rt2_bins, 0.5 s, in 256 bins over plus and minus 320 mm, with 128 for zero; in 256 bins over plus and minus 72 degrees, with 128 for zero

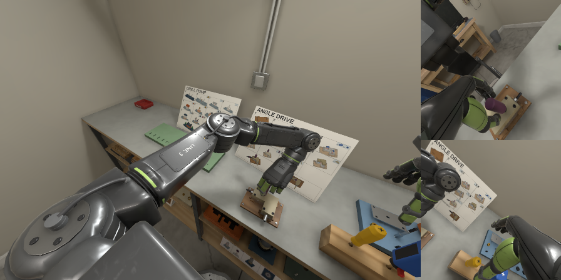R 457 -193 314, 0 0 -100, 100 0 0, 96, tips 15 -12 123, 21 106 124, 4 106 125, -13 107 122, -28 104 102. L 465 45 110, -1 0 -100, 96 -29 0, 35, tips 15 -22 124, 24 -72 126, 7 -72 125, -10 -40 63, -21 -40 57. Base. Head 36 40. Camera 94 47 601, 62 45 -64, 58 -81 0

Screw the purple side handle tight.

0 128 128 128 128 128 128 0 128 128 128 128 128 128 128 128 128 128 128 128 128 128 128 128 129 128 129 128 210 165 128 128 128 128 128 128 128 128 128 128 128 129 128 128 128 128 128 128 128 128
